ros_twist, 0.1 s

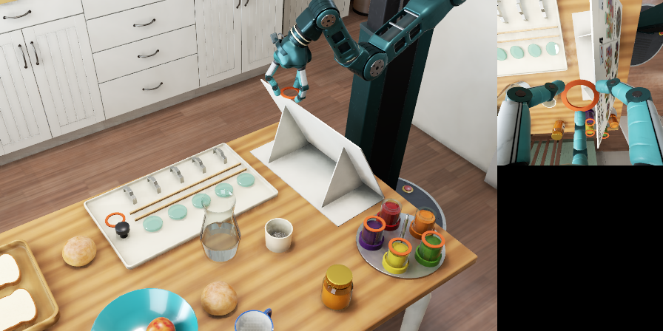R 138 -539 323, 0 0 -100, 40 92 0, 53, tips 0 -34 152, 30 17 152, -30 18 152. Base. Camera 1276 -1161 1155, -70 30 -65, 40 92 0

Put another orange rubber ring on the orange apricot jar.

twist: {linear: {x: 0.160, y: 0.045, z: -0.006}, angular: {x: 0.00, y: 0.00, z: 0.35}}
gripper: {position: 0.038}
thumb: {thumb_x: 0.000, thumb_y: 0.000, thumb_z: 0.000}
index: {index_x: 0.000, index_y: 0.000, index_z: 0.000}
middle: {middle_x: 0.000, middle_y: 0.000, middle_z: 0.000}
cmd_vel: {linear: {x: 0.000, y: 0.000}, angular: {z: 0.00}}
